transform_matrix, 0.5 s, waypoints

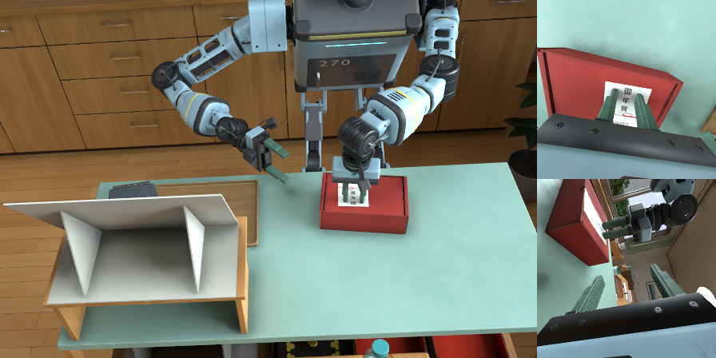R 533 -220 126, 74 67 0, 0 1 100, 80. L 611 -48 82, -1 0 -100, -14 -99 0, 30. Base. Camera 1599 -212 1184, -70 -3 -72, 1 100 -6
right matrix: -0.668 -0.005 0.745 0.533 0.745 0.006 0.668 -0.220 -0.008 1.000 0.000 0.126; gripper: 0.080
left matrix: 0.990 -0.142 -0.006 0.611 -0.142 -0.990 -0.002 -0.048 -0.006 0.003 -1.000 0.082; gripper: 0.030
base: 0.000 0.000 0.000

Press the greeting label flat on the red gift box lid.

right matrix: -0.667 -0.004 0.745 0.533 0.745 0.006 0.667 -0.219 -0.007 1.000 -0.001 0.126
left matrix: 0.990 -0.143 -0.001 0.621 -0.143 -0.990 -0.004 -0.043 -0.001 0.004 -1.000 0.081
